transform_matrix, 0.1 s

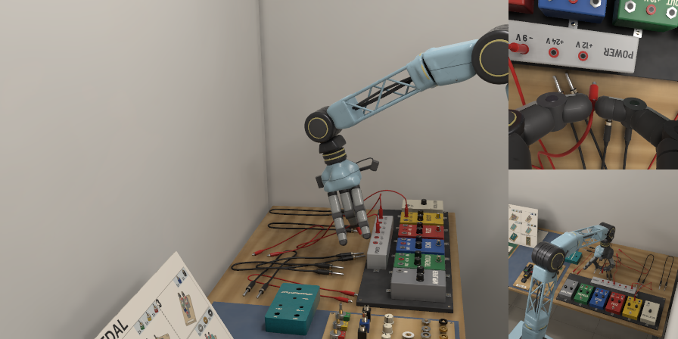R 677 -52 113, -29 -1 -96, -22 97 6, 2, tips 0 -14 159, 30 109 170, 0 12 161, -30 105 172. Base. Camera 241 1500 722, 41 -87 -27, -91 -41 -5
matrix: -0.930 -0.219 -0.294 0.677 -0.227 0.974 -0.009 -0.052 0.288 0.059 -0.956 0.113; gripper: 0.002; thumb: 0.000 -0.014 0.159; index: 0.030 0.109 0.170; middle: 0.000 0.012 0.161; ring: -0.030 0.105 0.172
base: 0.000 0.000 0.000

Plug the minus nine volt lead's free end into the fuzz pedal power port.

matrix: -0.936 -0.244 -0.253 0.679 -0.248 0.969 -0.016 -0.055 0.250 0.048 -0.967 0.131; gripper: 0.000; thumb: 0.000 0.003 0.148; index: 0.030 0.107 0.171; middle: 0.000 -0.013 0.144; ring: -0.030 0.109 0.169
